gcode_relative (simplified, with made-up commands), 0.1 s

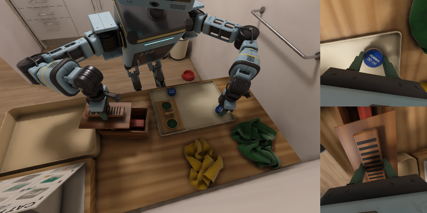R 411 -376 941, 2 0 -100, 91 -42 1, 50. L 584 200 827, -1 1 -100, 82 -57 -1, 53. Base. Camera 809 -324 1519, -47 27 -84, 44 90 4

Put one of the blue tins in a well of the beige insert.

T1 G91 G1 X-0.1 Y-0.3 Z0.0 A0.0 B0.0 C3.2 S39.8
T2 G91 G1 X-3.3 Y-6.3 Z9.2 A0.1 B0.1 C-1.0 S46.8
